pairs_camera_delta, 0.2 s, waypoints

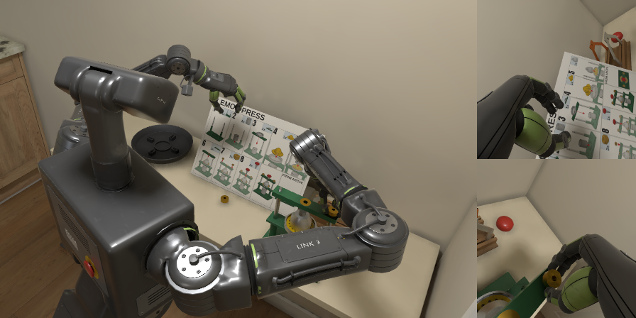R 249 133 1052, -7 78 62, 98 16 -9, 21, tips 13 28 124, 23 65 125, 6 63 125, -10 43 56, -22 42 51. L -29 -154 1232, 16 62 77, -99 14 9, 34, tips 14 -22 124, 24 -71 125, 6 -71 125, -10 -40 66, -21 -39 60. Base. Camera 977, 7 -78 -62

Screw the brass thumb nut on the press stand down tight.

R: position x=+0 y=-1 z=+0 rotation rx=-1.8 ry=+15.2 rz=+11.3 grip=-15 thumb thumb_x=+5 thumb_y=+17 thumb_z=-5 index index_x=-1 index_y=-8 index_z=-2 middle middle_x=+0 middle_y=-6 middle_z=-2 ring ring_x=+0 ring_y=+1 ring_z=+0 little little_x=+0 little_y=+0 little_z=+0 | L: position x=+0 y=+0 z=+1 rotation rx=+0.0 ry=+0.0 rz=+0.1 grip=+1 thumb thumb_x=+0 thumb_y=+1 thumb_z=+0 index index_x=+0 index_y=-1 index_z=+0 middle middle_x=+0 middle_y=+0 middle_z=+0 ring ring_x=+0 ring_y=+0 ring_z=+0 little little_x=+0 little_y=+0 little_z=+0 | base forward=+0 left=+0 turn_left=+0.0
